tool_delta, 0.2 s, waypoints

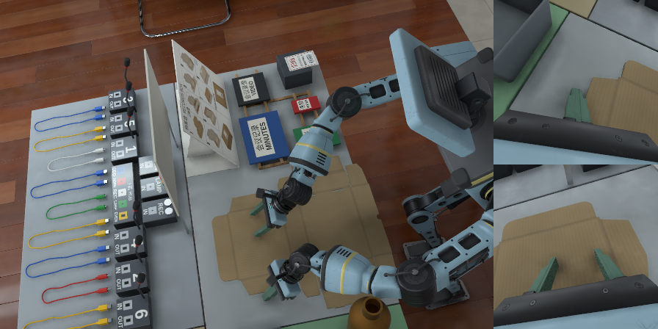R -132 1608 833, -67 74 -10, -15 0 99, 69. L -101 1611 584, -57 79 -22, -37 0 93, 0. Base. Camera 2407, -8 83 55, 99 10 0

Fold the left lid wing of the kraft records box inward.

R491501510500498500500 L497515500500499500500 B500500500
